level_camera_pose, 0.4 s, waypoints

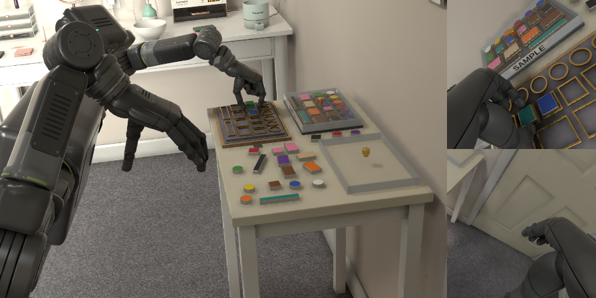R -130 421 836, 0 100 0, 100 0 2, 96, tips 15 -12 123, 21 106 124, 4 106 125, -13 107 122, -28 104 102. L 28 647 1609, 2 100 0, -99 2 -12, 16, tips 15 -25 124, 15 -69 125, 7 -45 63, -10 -42 56, -22 -41 51. Base. Camera 684, -4 44 90, 100 8 0
R468605459500600500600500502096t500500500i500500500m500500500r500500500l500500500 L507662652502600500401502488016t500500500i500500500m500500500r500500500l500500500 B500500500

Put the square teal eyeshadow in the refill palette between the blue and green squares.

R467605459500600500600500502096 L507659649502600500401502488026t500509501i500498500l501501501
